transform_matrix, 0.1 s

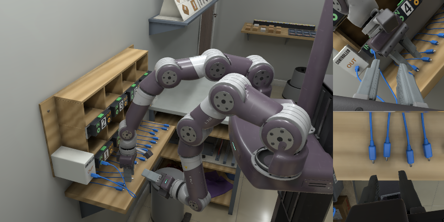R 519 -110 63, -1 1 -100, -7 -100 -1, 34. L 430 -27 145, 84 -54 -8, -37 -45 -81, 30. Base. Camera 325 837 902, 4 -87 -48, -100 -7 3
right matrix: 0.998 -0.066 -0.007 0.519 -0.066 -0.998 0.006 -0.110 -0.007 -0.005 -1.000 0.063; gripper: 0.034
left matrix: -0.409 -0.369 0.835 0.430 -0.708 -0.450 -0.545 -0.027 0.576 -0.814 -0.077 0.145; gripper: 0.030
base: 0.000 0.000 0.000

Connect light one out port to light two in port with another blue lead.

right matrix: 0.998 -0.066 -0.006 0.519 -0.066 -0.998 0.006 -0.108 -0.007 -0.005 -1.000 0.062
left matrix: -0.408 -0.369 0.835 0.430 -0.708 -0.450 -0.545 -0.027 0.576 -0.813 -0.077 0.145
